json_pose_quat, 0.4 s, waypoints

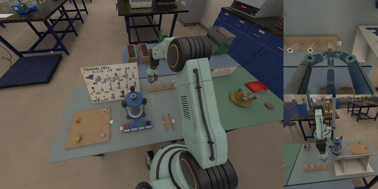R 589 21 106, 0 0 -100, 50 86 0, 7, tips 0 -11 146, 10 6 147, -10 6 146. Base. Camera 41 198 718, 56 -9 -82, -16 -99 0
{"arm": {"position": [0.589, 0.021, 0.106], "rotation": [0.000, 0.260, 0.966, 0.002], "gripper": 0.007, "thumb": [0.000, -0.011, 0.146], "index": [0.010, 0.006, 0.147], "middle": [-0.010, 0.006, 0.146]}, "base": [0.000, 0.000, 0.000]}

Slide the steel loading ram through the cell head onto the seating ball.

{"arm": {"position": [0.589, 0.021, 0.111], "gripper": 0.000, "thumb": [0.000, -0.001, 0.141], "index": [-0.004, -0.003, 0.139], "middle": [0.003, -0.002, 0.138]}}
